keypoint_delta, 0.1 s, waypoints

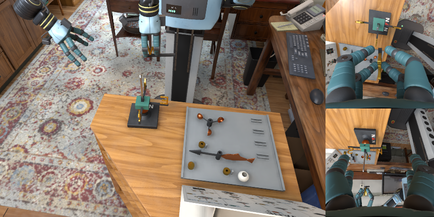R -297 513 745, 64 77 0, 0 0 100, 112, tips 19 -66 131, 19 66 131, -19 66 131, -19 -66 131. L -37 455 662, 1 100 0, -6 0 100, 18, tips 18 17 131, 19 -17 131, -19 -8 130, -19 9 131. Base. Camera 1584, 1 75 66, 100 -1 0

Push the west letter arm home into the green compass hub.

R490505498500499499502499499i500500500m500500500r500500500 L489502498502501495502501504t500500500i500501500m500514493r500486493 B544451440
